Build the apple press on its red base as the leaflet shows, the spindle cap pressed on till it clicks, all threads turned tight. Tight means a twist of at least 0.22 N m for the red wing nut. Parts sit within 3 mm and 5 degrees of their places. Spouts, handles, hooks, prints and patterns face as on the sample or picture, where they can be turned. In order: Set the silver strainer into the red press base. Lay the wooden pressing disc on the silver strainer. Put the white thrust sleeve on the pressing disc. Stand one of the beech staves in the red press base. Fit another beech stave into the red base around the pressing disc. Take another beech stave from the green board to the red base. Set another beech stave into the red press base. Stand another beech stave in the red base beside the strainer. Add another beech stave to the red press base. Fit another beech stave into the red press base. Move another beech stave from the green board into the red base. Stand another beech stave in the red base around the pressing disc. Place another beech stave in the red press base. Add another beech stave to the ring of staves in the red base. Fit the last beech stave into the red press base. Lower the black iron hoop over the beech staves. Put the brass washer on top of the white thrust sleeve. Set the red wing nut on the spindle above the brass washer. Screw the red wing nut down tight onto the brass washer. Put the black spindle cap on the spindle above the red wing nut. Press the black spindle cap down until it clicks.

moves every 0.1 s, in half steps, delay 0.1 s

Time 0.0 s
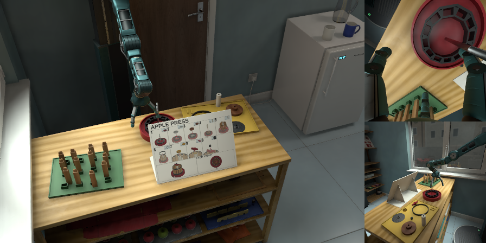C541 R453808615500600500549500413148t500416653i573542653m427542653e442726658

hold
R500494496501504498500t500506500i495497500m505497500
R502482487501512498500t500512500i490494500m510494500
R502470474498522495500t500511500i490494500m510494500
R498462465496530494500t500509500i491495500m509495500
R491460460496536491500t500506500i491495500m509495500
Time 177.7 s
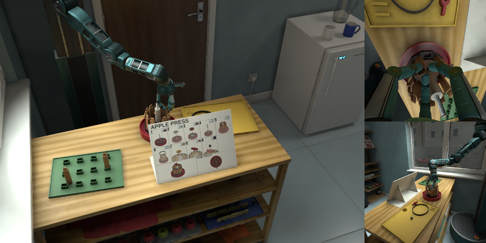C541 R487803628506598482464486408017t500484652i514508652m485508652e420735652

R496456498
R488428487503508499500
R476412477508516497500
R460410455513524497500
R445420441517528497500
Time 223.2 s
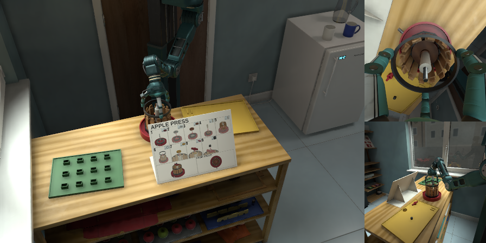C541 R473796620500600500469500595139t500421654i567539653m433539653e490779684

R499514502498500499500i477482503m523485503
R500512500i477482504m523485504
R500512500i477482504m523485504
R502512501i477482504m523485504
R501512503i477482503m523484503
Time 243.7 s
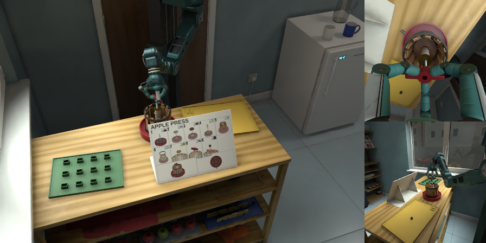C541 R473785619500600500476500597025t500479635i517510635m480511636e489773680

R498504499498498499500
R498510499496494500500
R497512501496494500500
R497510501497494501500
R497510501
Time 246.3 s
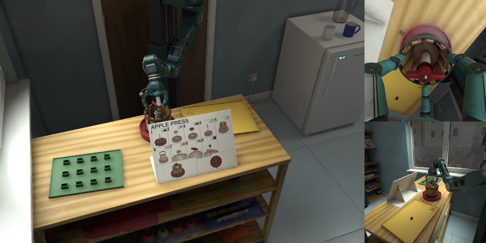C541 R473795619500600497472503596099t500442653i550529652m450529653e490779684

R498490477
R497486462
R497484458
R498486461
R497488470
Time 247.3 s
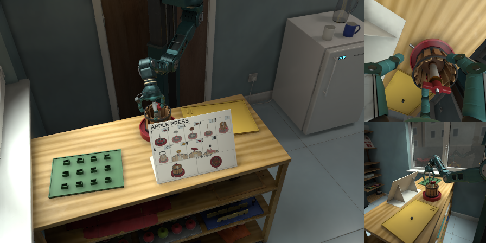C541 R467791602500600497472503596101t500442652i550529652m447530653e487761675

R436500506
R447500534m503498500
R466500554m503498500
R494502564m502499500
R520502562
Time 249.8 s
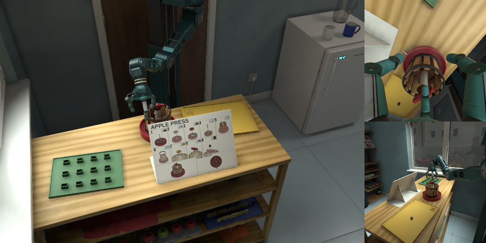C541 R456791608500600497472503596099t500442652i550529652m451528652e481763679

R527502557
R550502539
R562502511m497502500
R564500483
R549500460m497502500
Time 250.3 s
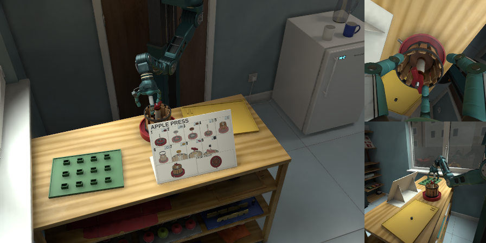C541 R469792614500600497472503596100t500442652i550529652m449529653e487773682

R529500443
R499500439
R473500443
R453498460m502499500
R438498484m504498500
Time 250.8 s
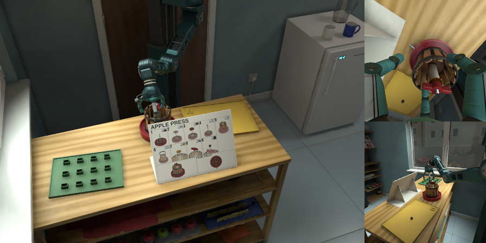C541 R466792602500600498471502596103t500442652i550529652m445532652e487761675

R437500513m505497500
R447500538
R470500554m505497500
R497502563
R525502557
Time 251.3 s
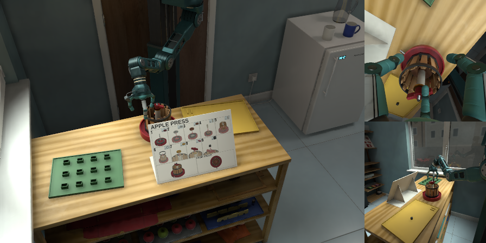C541 R456792611500600496472504596097t500442652i550529652m453527652e481765680

R547502544m498501500
R561502517
R564502490m496502500
R552500473m496503500
R535500466m496503500
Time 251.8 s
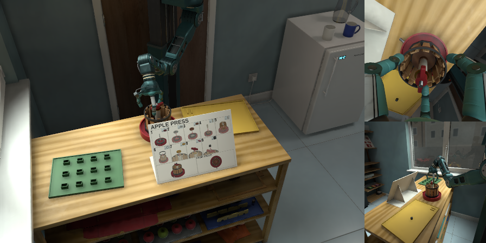C541 R469792614500600497472503596099t500442652i550529652m451528652e488773681

R518500473m497502500
R505498487
hold
hold
R500500500m501499500
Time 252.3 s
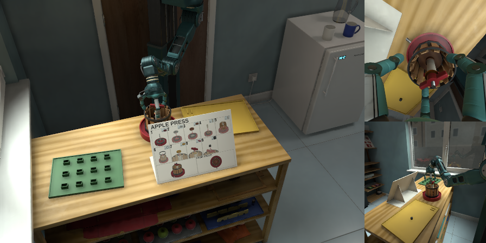C541 R471792611500600497472503596101t500442652i550529652m447530652e489771679

R500500491
R499500479m502499501
R489500465
R472500454m503498500
R455500461m504498500
R440500481m505497500
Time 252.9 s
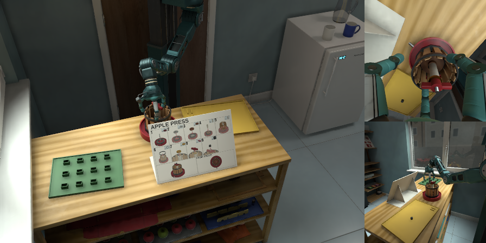C541 R468792603500600497471503596102t500442652i550529652m447531653e487762676

R437500509
R444498535m505497500
R467500555
R496502565
R524502559
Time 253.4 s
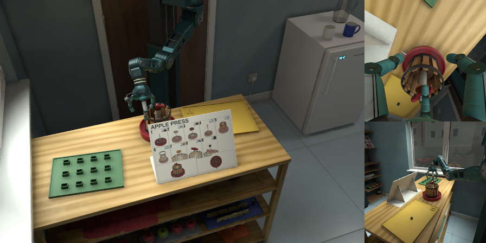C541 R456792609500600496472503596097t500442652i550529652m453527653e481766680

R548502542m498501500
R563502516m497502500
R566502489m495503500
R552500464m495503500
R531500444m495503500
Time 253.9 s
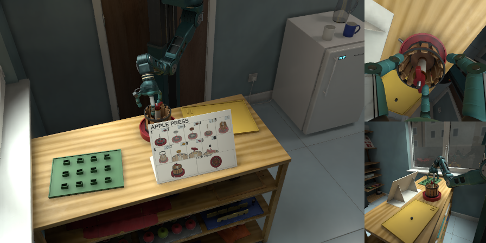C541 R468793615500600497472503596098t500442652i550529652m452528653e488773681

R505500437
R477500444
R464498460
R460498477m503498500
R462498490m505497500
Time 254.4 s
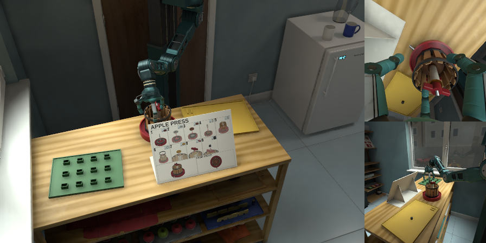C541 R466793602500600498471502596104t500442652i550529652m444532652e486760675

R462500501m507496500
R462500508m509495500
R467498512m511494501
R470498514m513493501
Rm514492501
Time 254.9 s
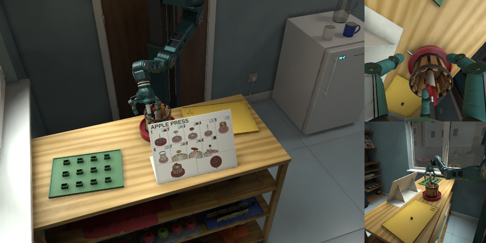C541 R461793601501600497473503596105t500442652i550529652m442533652e483758676

Rm515491500
Rm516491500
R480500508m517490500
Rm518490500
Rm519489500
R487496503
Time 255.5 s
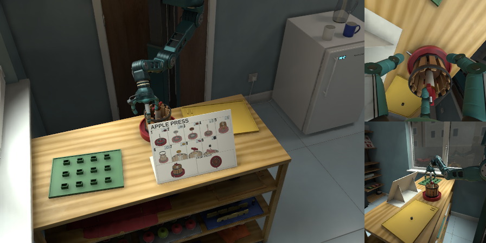C541 R461793602501600497474503596104t500442652i550529652m444532652e483758676

R503490495m520488500
R507470490m520488499
R504440496
R516432504t500504500i495497500m503498500
R545450514500494500500t500509500i490494500m500500499
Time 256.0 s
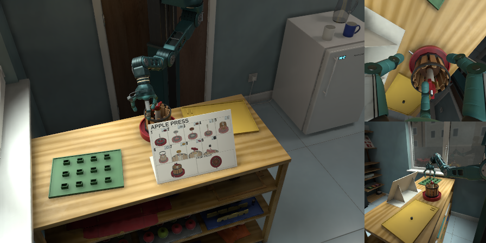C541 R462783601500600496472503596087t500443652i549529652m464521651e484753674

R571482520502492501500t500510500i490494500m503498493
R584504525502490501500t500511498i490494496m509495485
R589516527503490499500t500512492i490494490m509495487
R590520530503490499500t500512489i489494486m509495492
R587522531503490499500t500512487i490494489m508495498
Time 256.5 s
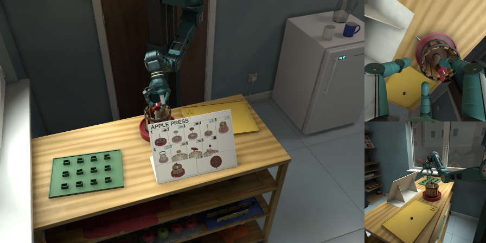C541 R483783607500600497465502594053t500462645i531518643m474515637e494766675

R587524531503490499500t500511491i490494493m505497499
R588526534503488499500i492495498m503498500
R590530535502486501500t500504499i495497499
R591534537502486501500t500503500i497498500
R595540542503484499500t500504500
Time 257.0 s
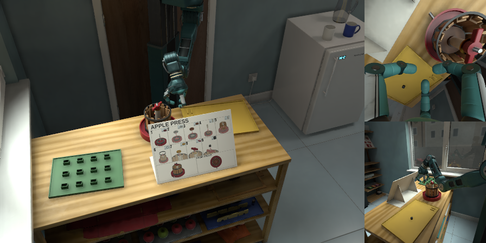C541 R505790616499600498455501589033t500473636i521512637m480512636e507779679

R595546546501482498500t500494503i497498499m503498499
R596552549501480498500t500502500i500500499m501500500
R594556550503480499500i501500500
R590558548503482499500
R590560548502482501500
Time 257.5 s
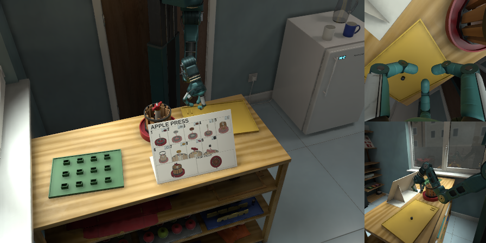C541 R529803629500600499441500580029t500476637i520512636m481511636e520793689

R590560548500482500500
R593558547501482498500
R594556545501484498500
R595552542501486498500
R595546539500488500500
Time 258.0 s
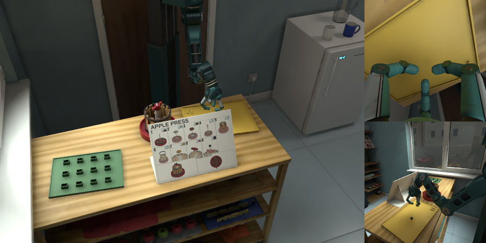C541 R553818641500600500429500571029t500477636i520512636m481511636e530803703

R579540529500490500500
R555534519
R529524510501498498500
R512512504
hold
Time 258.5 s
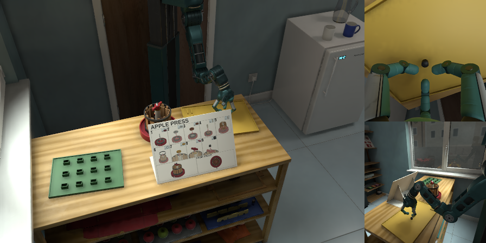C541 R566826645500600500426500567029t500477636i520512636m481511636e535806708

hold
hold
R499512502
R497528501
R497540501
R498540499500498500500
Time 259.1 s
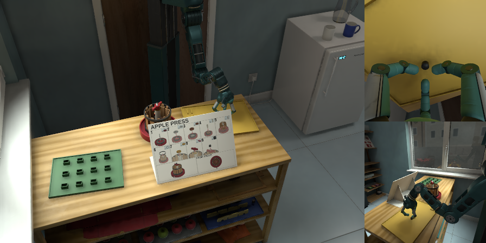C541 R566830645500600500426500567029t500477636i520512636m481511636e534807711

R500538500
R500532500
R500518500
hold
hold
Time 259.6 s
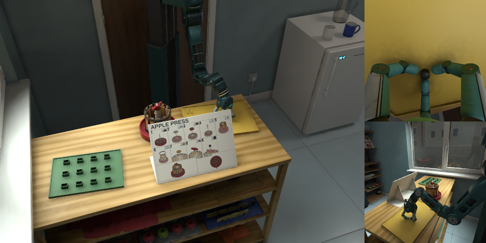C541 R566837645500600500425500567029t500477636i520512636m481511636e533808713

Rt500502500i498499500m502499500
Rt500505500i496498500m504498500
Ri496498500m504498500
Rt500504500i496497500m504498500
Rt500504500i496497500m504498500
Rt500504500i496497500m504498500
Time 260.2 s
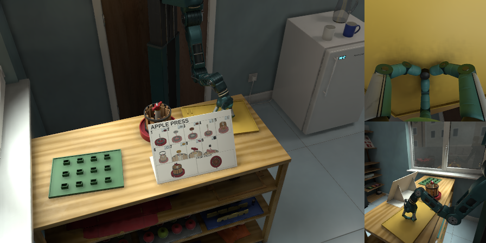C541 R566837645500600500425500567018t500483637i515509637m485508637e533808713

Rt500499500i496497500m501500500
Rt500501498i497498497m504498497
Rt500505496i493496494m508496494
hold
R500498500
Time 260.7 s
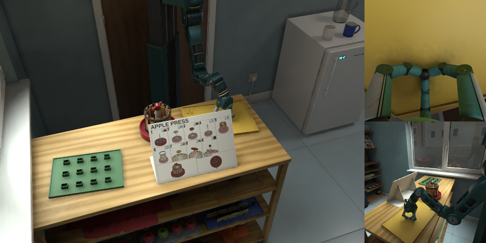C541 R566837645500600500425500567015t500484636i513507636m487508636e533808713

R496482500500502500500m506496496
R487464498500504500500
R462446490500512500500
R435438483500520500500
R418434476500526500500
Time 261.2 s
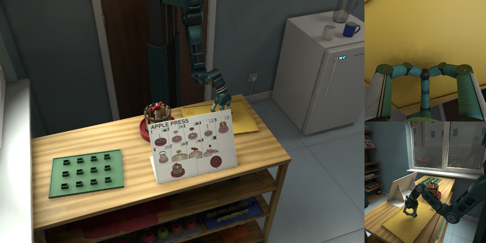C541 R558827644500600500431500572014t500484636i513507636m487508636e531806709

R412434474500528500500m507496496
R412434471500528500500t500505497m507495495
R410436470501526503500i493496495m508495495
R408438469501524503500
R407442471500524500500
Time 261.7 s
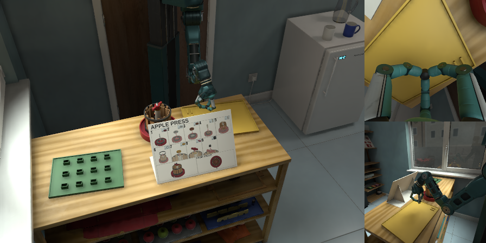C541 R536811636500600500450500587014t500484635i513507636m487508636e524800698

R404444472500522500500
R404446472499522502500
R403448471499520502500
R402452473500520500500
R399456473500518500500
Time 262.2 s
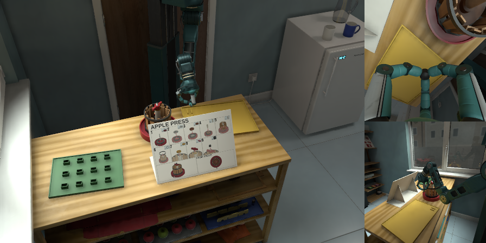C541 R511797628500600500467500594014t500484635i513507636m487508636e511790687

R398458475500518500500
R395460476499516502500
R397464477499516502500
R399470478499514502500
R404476481500514500500
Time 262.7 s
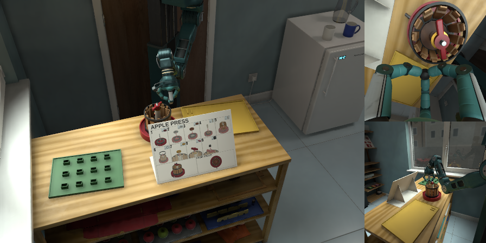C541 R484788622500600500481500598014t500484635i513507636m487508636e496779681

R427488485499510502500
R454500493499506502500i493495495m508494494
R481504497t500506497i492495495m508494494
R494502499m508494494
Rm508494494
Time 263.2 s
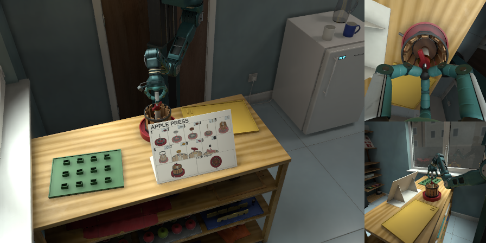C541 R473787620500600500486500599014t500484636i513507636m487508636e490775681

Ri492495494m508494494
R500502500i492495494m508493494
R500508500i492495494m508493494
R500514500502500501500i492495494m508493493
R501516498i492495494m508493493
R501516498i492495494m508493493
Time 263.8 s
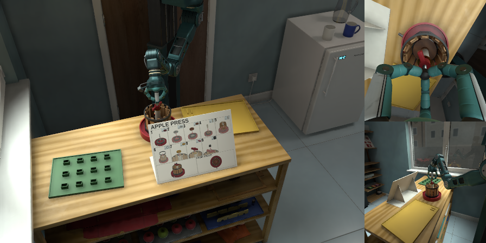C541 R473788620499600500486500599014t500484636i513507636m487508636e491776681

R500516500i492495494m508493494
R499514502i492495494m508493494
Rm508493494
R500502500m508493494
Rm508493494
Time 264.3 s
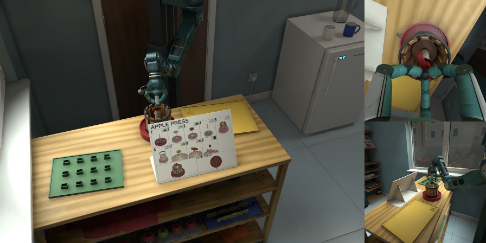C541 R473792620499600500486499599014t500484636i513507636m487508636e491777682

Ri492495494m508493493
Rt500504498i494496496m506495496
Rt500501500i498498499m502498499
Rt500499500i501500500m499500500
hold
Rt500498499i501501499m499501499
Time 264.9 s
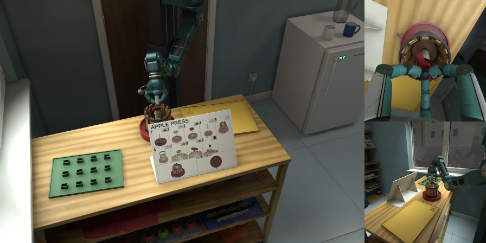C541 R473792620499600500486499599017t500483636i514508636m486508636e491777682

Rt500498499i502501499m498501499
Rt500494501i506503500m495503500
Rt500494501i507504501m494504501
Ri505503501
hold
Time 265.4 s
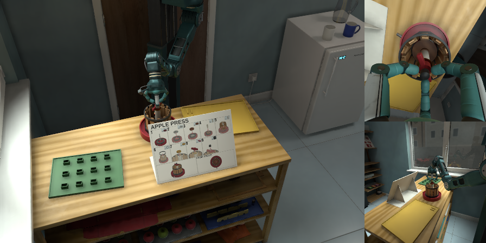C541 R473792620499600500486499599031t500476636i521512636m480512636e491777682

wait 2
R500498500
R500488500
R500476500
R502472501
R502476501
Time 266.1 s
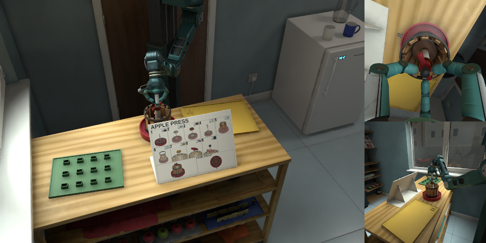C541 R473788619499600500486500599033t500475636i521512636m479512637e491775681

R503484499
hold
R500500500
Rt500504500i498499500m503499500
Rt500506500i496498500m504497500
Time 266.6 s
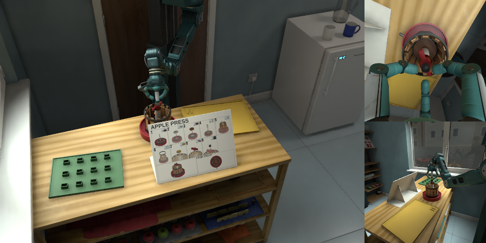C541 R473786619499600500486499599032t500475636i521512636m479512637e491774680

R500500500498500499500i496498500
Rt500504500i496498500m505497500
Rt500503500i496498500m505497500
Rt500503500i496498500
Rt500504500i496497500m505497500
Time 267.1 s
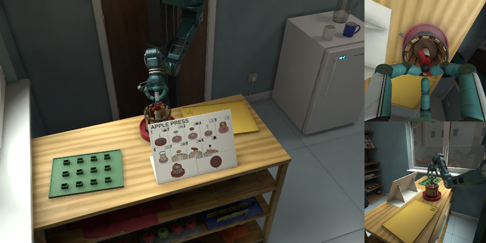C541 R473786619500600500486500599018t500483637i516509637m486508637e490774680

Rt500504500i496497500m505497500
Rt500504500i496497500m505497500
Rt500504500i496497500m505497500
Rt500505500i496497500m505497500
Rt500505500i495497500m504497500
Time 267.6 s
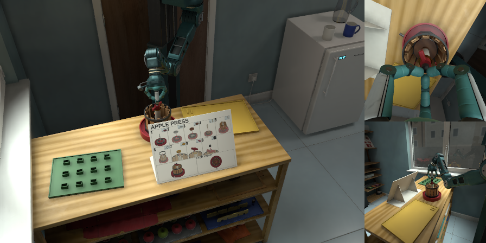C541 R473786619500600500486500599002t500490637i509505637m493504637e490774680

Rt500505500i495497500m503498499
R500506500t500501499i498499498m503498498
R500512500t500503498i496498497m506497496
R500518500
R500520500
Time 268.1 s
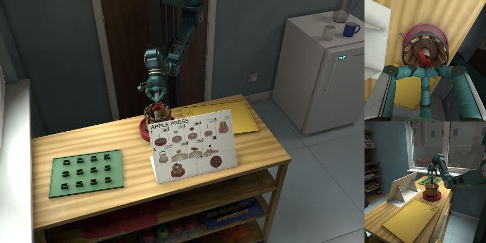C541 R473788619500600500486500599000t500492637i507504637m494503638e491775681

R499526502t500503498
R500534500t500504498i494497497m506496496
R498540499t500507496i491495494m510494493
R498544499t500509495i488493492m512493491
R498544499
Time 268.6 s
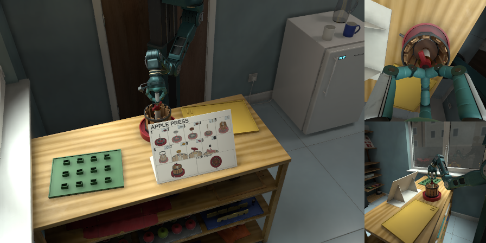C541 R474789619499600497486502599000t500493635i507504635m494503635e491776682

Rm512493493
hold
hold
R498528499
R498512499
R498490499
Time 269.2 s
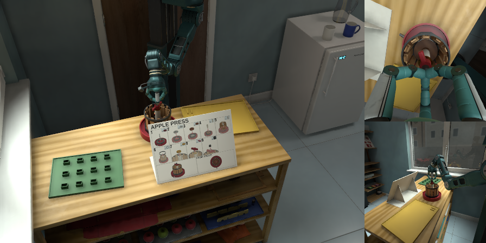C541 R474788619499600499486501599000t500493635i507504635m494503636e491776681

R498466499t500507496i490494493
R498440499t500499500i498499498m503498497
R501426503t500483506i514508505m486508505
R501436503t500471508i523514508m477513507
R500454500t500478506i524514508m475515507
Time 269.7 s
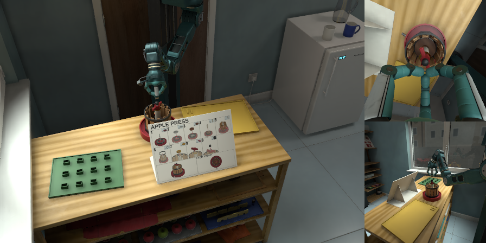C541 R473775620500600499486500599024t500477642i517510641m484509641e489767677

R501478498t500486502i516509504
R501492498
hold
hold
hold
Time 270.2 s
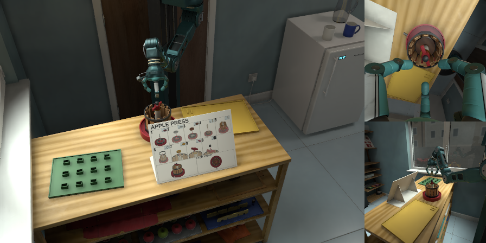C541 R473772619500600500486500599058t500463644i533519645m467519645e489765676

hold
Rt500498501
hold
hold
hold
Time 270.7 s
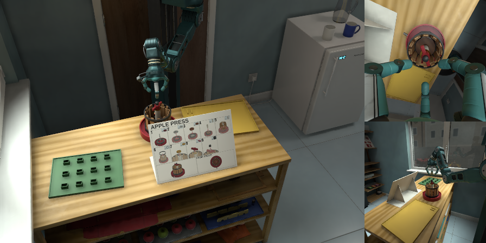C541 R473772619500600500486500599060t500462645i533519645m467519645e489765676

hold
hold
hold
hold
hold
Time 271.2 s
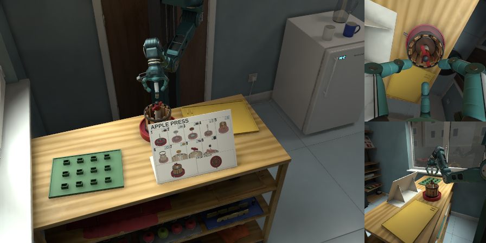C541 R473772619500600500486500599060t500462645i533519645m467519645e489765676

done
